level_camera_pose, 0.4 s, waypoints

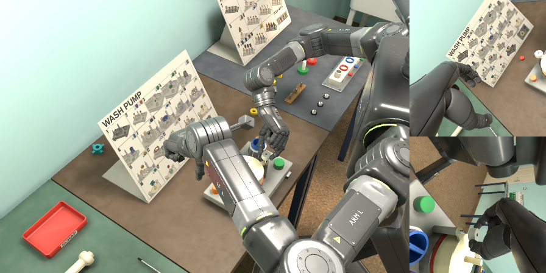R 190 958 846, -33 80 -50, 81 -3 -58, 10, tips 13 29 124, 15 64 125, 7 45 63, -10 43 56, -22 42 51. L -29 785 659, -1 100 0, 50 0 -86, 62, tips 15 -8 124, 24 -85 125, 7 -85 125, -10 -41 66, -22 -39 60. Base. Camera 1927, 0 72 69, 100 -1 0
R548740462467580450581497442010t500500500i500500500m500500500r500500500l500500500 L493696415499600500550500414062t500500500i500500500m500500500r500500500l500500500 B500500500

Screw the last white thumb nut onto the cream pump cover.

R548740462467580450581497442000t501506499i500495499m500500502r500499502l501499501
